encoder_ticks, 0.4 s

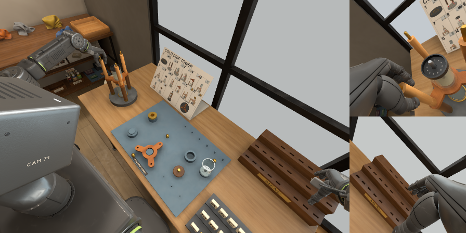R joints 131 80 -118 97 -93 66 -162, 519 -441 335, 0 0 -100, 100 0 0, 81, tips 13 -10 103, 18 89 104, 3 90 105, -11 90 102, -24 88 86. L joints 104 86 -97 71 88 -59 1, 492 630 271, 0 0 -100, -97 -26 0, 21, tips 13 -21 104, 20 -54 105, 5 -55 106, -8 -36 47, -18 -35 43. Torso joints 749. Base. Camera 141 -205 820, 48 39 -78, 66 -75 3
3538,2956,706,3155,995,2800,203,81,13,-10,103,18,89,104,3,90,105,-11,90,102,-24,88,86,3227,3026,941,2861,3053,1374,2055,21,13,-21,104,20,-54,105,5,-55,106,-8,-36,47,-18,-35,43,749,0,0,2048

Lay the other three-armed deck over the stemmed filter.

3538,2957,706,3156,995,2800,203,81,13,-10,103,18,89,104,3,90,105,-11,90,102,-24,88,86,3276,3013,996,2852,3037,1275,2036,32,13,-16,104,21,-61,105,5,-62,105,-8,-34,54,-18,-34,47,749,0,0,2048
